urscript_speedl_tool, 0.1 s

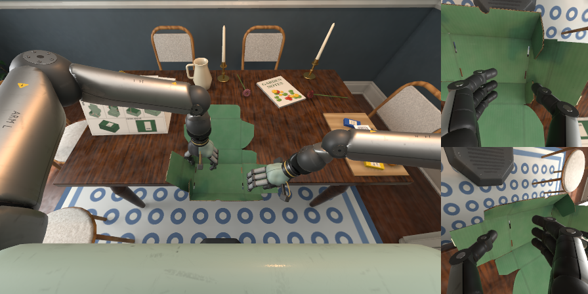R 147 617 250, -50 87 1, -87 -50 0, 60, tips 0 -40 145, 23 38 147, 0 38 147, -23 38 147. L -74 596 339, -4 100 -1, -100 -4 3, 60, tips 0 39 145, 23 -38 147, 0 -38 147, -23 -38 147. Base. Head 0 55. Camera 1496, 0 82 57, 100 0 0

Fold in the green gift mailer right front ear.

speedl(in_tool([0.087, -0.026, 0.035, -0.64, -0.01, 0.00]), a=5) # right
rq_move(132) # right
set_thumb([0.000, 0.000, 0.000]) # right
set_index([0.000, 0.000, 0.000]) # right
set_middle([0.000, 0.000, 0.000]) # right
set_ring([0.000, 0.000, 0.000]) # right
speedl(in_tool([0.000, -0.047, 0.139, -0.07, 0.00, 0.00]), a=5) # left
rq_move(134) # left
set_thumb([0.000, 0.000, 0.000]) # left
set_index([0.000, 0.000, 0.000]) # left
set_middle([0.000, 0.000, 0.000]) # left
set_ring([0.000, 0.000, 0.000]) # left
set_base([0.000, 0.000, 0.00])
set_head([0.00, 0.00])
